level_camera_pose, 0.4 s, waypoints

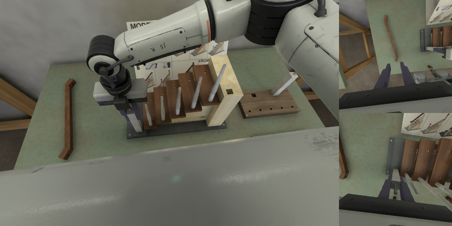R -126 471 238, 0 100 0, 99 0 11, 26. L -420 258 201, 0 100 1, 99 0 13, 35. Base. Head -8 62. Camera 1336, 0 88 47, 100 0 0
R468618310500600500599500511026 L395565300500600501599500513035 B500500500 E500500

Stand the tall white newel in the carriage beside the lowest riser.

R468618310500600500599500511038
